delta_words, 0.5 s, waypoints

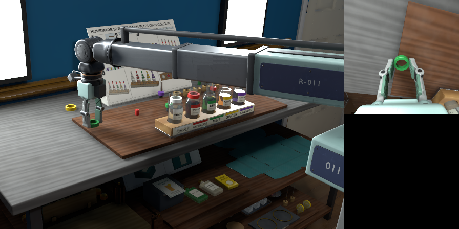R -223 540 1198, 0 100 0, 61 0 79, 37. Base. Camera 588, 2 39 92, 100 -5 0

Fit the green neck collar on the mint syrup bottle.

R right 113 up 82 away 38 close 9
